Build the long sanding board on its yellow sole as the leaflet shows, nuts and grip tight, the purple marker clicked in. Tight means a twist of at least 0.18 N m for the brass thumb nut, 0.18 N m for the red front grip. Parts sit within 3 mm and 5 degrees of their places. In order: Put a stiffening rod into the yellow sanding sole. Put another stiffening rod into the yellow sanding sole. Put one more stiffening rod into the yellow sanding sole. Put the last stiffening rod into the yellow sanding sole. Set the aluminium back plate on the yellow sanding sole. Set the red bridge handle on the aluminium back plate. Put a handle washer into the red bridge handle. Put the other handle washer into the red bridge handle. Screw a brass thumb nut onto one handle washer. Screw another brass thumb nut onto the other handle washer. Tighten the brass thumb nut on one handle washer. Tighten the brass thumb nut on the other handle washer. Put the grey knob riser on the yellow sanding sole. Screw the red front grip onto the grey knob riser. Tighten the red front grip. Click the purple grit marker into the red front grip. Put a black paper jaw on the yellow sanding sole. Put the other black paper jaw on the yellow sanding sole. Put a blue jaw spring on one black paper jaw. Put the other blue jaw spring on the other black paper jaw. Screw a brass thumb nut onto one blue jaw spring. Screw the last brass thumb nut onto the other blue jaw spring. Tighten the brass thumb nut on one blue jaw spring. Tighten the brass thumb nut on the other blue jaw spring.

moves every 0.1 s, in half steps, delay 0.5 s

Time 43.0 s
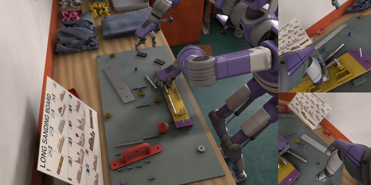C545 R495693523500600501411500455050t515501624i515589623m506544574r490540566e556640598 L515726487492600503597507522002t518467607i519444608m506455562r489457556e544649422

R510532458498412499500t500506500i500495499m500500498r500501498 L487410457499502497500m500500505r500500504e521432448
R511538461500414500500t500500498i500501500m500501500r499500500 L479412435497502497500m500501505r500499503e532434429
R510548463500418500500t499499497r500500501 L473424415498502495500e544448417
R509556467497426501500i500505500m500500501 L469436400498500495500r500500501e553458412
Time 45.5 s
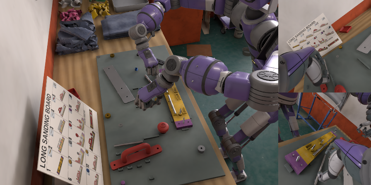C545 R502717501500600500546500411044t515507620i515587621m506544574r490540566e534652575 L496692422500600500598500520008t518470606i518436608m506457574r490460566e577632377

hold
R500502500
hold
hold
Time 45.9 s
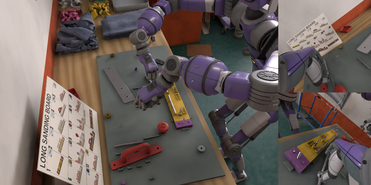C545 R502725500500600500546500411044t515507620i515587621m506544574r490540566e533656573 L496692422500600500598500520008t518470606i518436608m506457574r490460566e577632377

R496500498
R493500497
R491500496
R489500495t499500500
R490500493t500500499
R492500494
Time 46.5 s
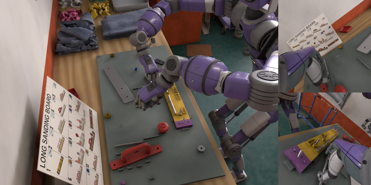C545 R502726500500600500546500411044t515507620i515587621m506544574r490540566e533657573 L496692422500600500598500520008t518470606i518436608m506457574r490460566e577632377

R493500497t501500500
R495496498
R500476500e499482502
R504458502e502472510
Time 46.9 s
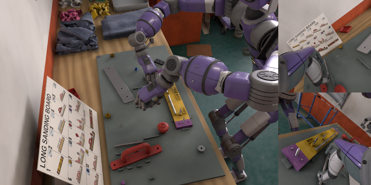C545 R500726499500600500546500411044t514507620i515587621m506544574r490540566e533657572 L496692422500600500598500520008t518470606i518436608m506457574r490460566e577632377

R504468502
hold
R500498500
hold
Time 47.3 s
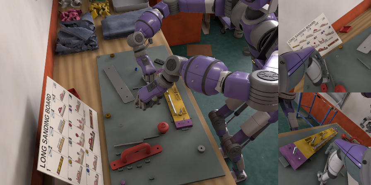C545 R499725499500600500546500411044t515507620i515587621m506544574r490540566e532657570 L496692422500600500598500520008t518470606i518436608m506457574r490460566e577632377

R500500500500502500500t500501497i500498495
R496498500500514500500t500507490i500492488
R492496498499532502500t501512486i501489487
R490494498499556502500t501511489i501489491
R491492496497572503500t501510494i501490497e527474543
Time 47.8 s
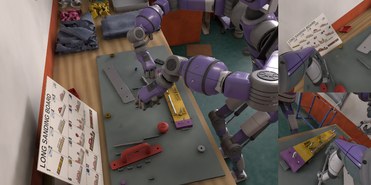C545 R499720499500600500546500411044t515507620i515587621m506544574r490540566e532654571 L496692422500600500598500520008t518470606i518436608m506457574r490460566e577632377

R491490496497576503500t501509499i501490500e525462538
R493492497497572503500t501509500i501495500e516454523
R495494498497570503500i501495500e510450511
R496494498497564503500t500498499i501496498r500500499e510464511
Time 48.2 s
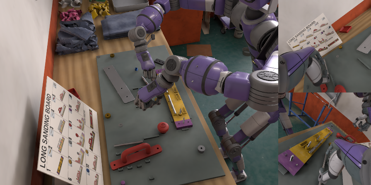C545 R498719499499600500531500405029t516516609i516577609m506544574r490540566e533653574 L496692422500600500598500520008t518470606i518436608m506457574r490460566e577632377

R497494497496560500500t500496500i500498500e508500510
R496498498496558500500t501500500i500499500e510536516
R492500498496566500500t500503500
R492506498495578502500t500504500
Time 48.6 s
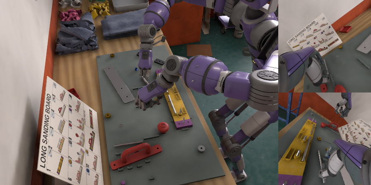C545 R496718498497600500478499402014t517527607i517567608m506544574r490540566e537646580 L496692422500600500598500520008t518470606i518436608m506457574r490460566e577631377

R493512497494568504500t500506498i501493498m500500499r500500499
R495522498497546503500t500501500i499500500m500500501r500500501
R496522500497522501500t500504499i500496499m500500499r500500499
Rt500498501i499503501m500500501r500500501
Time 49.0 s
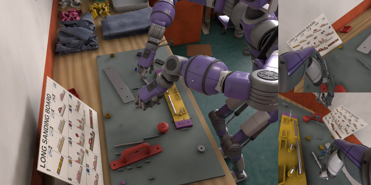C545 R496717498496600498439496421013t518526607i518565607m506544574r490540566e539645583 L496692422500600500598500520008t518470606i518436608m506457574r490460566e577631377

hold
hold
R500504500
R499520502i500501500
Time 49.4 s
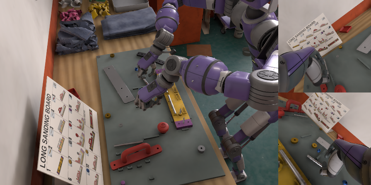C545 R494720497494600497412494452007t518531606i518562607m506544574r490540566e538653581 L496692422500600500598500520008t518470606i518436608m506457574r490460566e577631377

R499536502
R499542502
R500538500500502500500
R500530500
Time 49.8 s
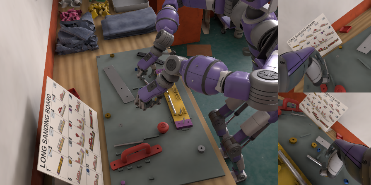C545 R494721497494600496412493454009t518529606i518564608m506544574r490540566e538654581 L496692422500600500598500520008t518470606i518436608m506457574r490460566e577631377

R500518500
hold
R499508502
Rt500500501
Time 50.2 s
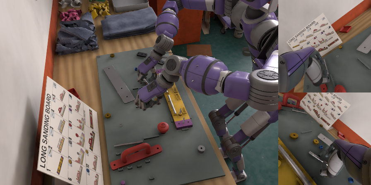C545 R494728497494600496412493454010t518529606i518565608m506544574r490540566e538657580 L496692422500600500598500520008t518470606i518436608m506457574r490460566e577631377

hold
Rt500502501i500497500
R498504499t500504501i500495500
R498502499
Rt500504501i500495500
Ri500495500
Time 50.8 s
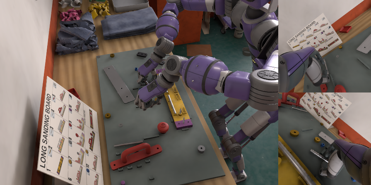C545 R494731497494600496411493454010t517530605i518565608m506544574r490540566e538660580 L496692422500600500598500520008t518470606i518436608m506457574r490460566e577631377

Rt500503500i500495500
R499504502t500503500i500495500
Rt501503500i501495500
Rt500499500i500499499
Rt501501499i501497498m500500499r500500499
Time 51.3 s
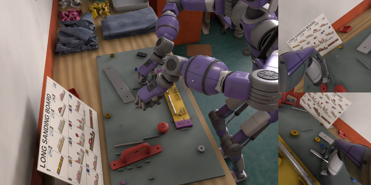C545 R494730497494600496411493455005t517532606i518560608m506543574r490540566e538659579 L496692422500600500598500520008t518470606i518436608m506457574r490460566e577631377

Rt501504498i501496497m500500497r500500497
hold
Ri500495498m500500497r500500497
R500502500t500504498m500500497r500500497
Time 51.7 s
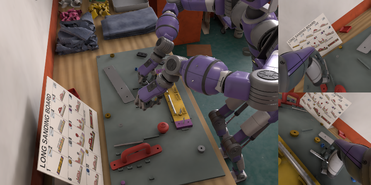C545 R494730497494600496411493454001t517534606i519556609m506543574r490540566e538660580 L496692422500600500598500520008t518470606i518436608m506457574r490460566e577631377

Rm500500497
R500496500i501496498m500500497r500500497
R500490500
R500480500t500504499m500500497r500500497
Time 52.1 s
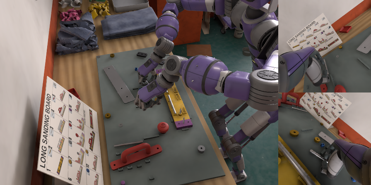C545 R494731497494600496411493455000t518535606i519555607m506544572r490540564e538660580 L496692422500600500598500520008t518470606i518436608m506457574r490460566e577631377

R500470500e498478504
R500462500
R500458500m500500497r499501498
R500472500
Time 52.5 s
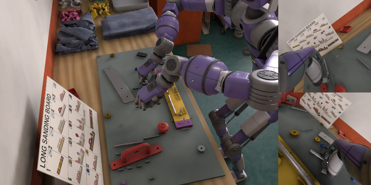C545 R494730497494600496411493455000t518535606i519555608m506544568r490540561e538659580 L496692422500600500598500520008t518470606i518436608m506457574r490460566e577631377

R500490500
Rm500501499r500502499
hold
R501496498
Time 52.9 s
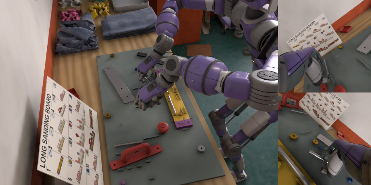C545 R494725497494600496411493455000t517535606i519555608m506544566r490540558e538656580 L496692422500600500598500520008t518470606i518436608m506457574r490460566e577631377

R510482498500502500500
R522464495500506500500
R544454489500512500500
R565450483498518499500e494482495
R582458480496522498500e487486481
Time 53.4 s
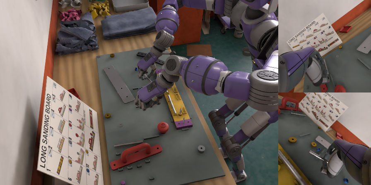C545 R494721498494600496411493455000t517535606i519555608m506544563r490543556e538654581 L496692422500600500598500520008t518470606i518436608m506457574r490460566e577631377

R589468479496526498500e479494473
R589492479498526499500e471508458
R584516479499524497500
R559542485499516497500
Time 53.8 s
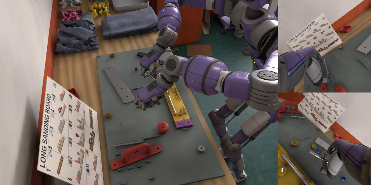C545 R499715496494600496409493459000t517535606i519555608m506545563r490543556e538652581 L496692422500600500598500520008t518470606i518436608m506457574r490460566e577631377

R537556491499510497500
R517552497
R507540499
R500520500
